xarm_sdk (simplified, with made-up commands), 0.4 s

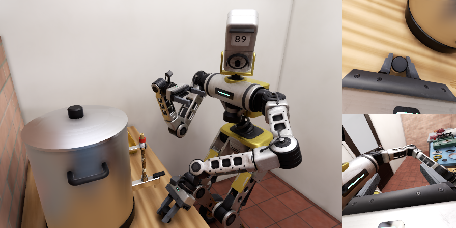R 287 0 347, -28 96 -7, 96 28 -6, 110. L 591 210 28, 70 -8 -71, -11 -99 0, 33. Base. Camera 933 767 702, -51 -76 -40, -83 56 0
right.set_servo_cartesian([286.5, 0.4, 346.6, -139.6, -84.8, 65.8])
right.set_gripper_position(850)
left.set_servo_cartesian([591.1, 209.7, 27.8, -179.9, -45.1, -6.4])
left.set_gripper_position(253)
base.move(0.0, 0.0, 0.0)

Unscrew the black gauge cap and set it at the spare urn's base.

right.set_servo_cartesian([286.7, 0.4, 346.6, -139.4, -84.8, 65.7])
left.set_servo_cartesian([591.0, 210.0, 26.8, -179.9, -45.0, -6.3])
left.set_gripper_position(422)
base.move(0.1, 0.0, 0.0)
